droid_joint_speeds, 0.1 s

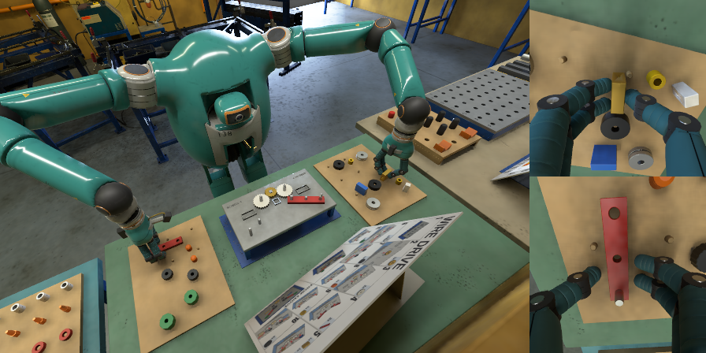R joints 90 91 -104 119 91 -61 47, 361 -367 18, 0 0 -100, 100 -5 0, 34, tips 0 -26 145, 12 25 146, -12 25 147. L joints 83 77 -88 89 -82 71 38, 481 387 32, 0 0 -100, 99 17 0, 11, tips 0 15 146, 12 -13 148, -12 -14 147. Torso joints 485. Base. Camera 809 -193 650, -62 26 -74, 46 89 -7

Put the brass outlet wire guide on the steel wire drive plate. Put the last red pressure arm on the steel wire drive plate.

[0.00, 0.00, 0.00, 0.00, 0.00, 0.00, 0.00, 0.73, 0.000, 0.000, 0.000, 0.000, 0.000, 0.000, 0.000, 0.000, 0.000, 0.00, 0.00, 0.00, 0.00, 0.00, 0.00, 0.00, 1.00, 0.000, -0.043, -0.016, 0.000, 0.034, -0.016, 0.000, 0.035, -0.007, 0.000, 0.000, 0.000, 0.00]
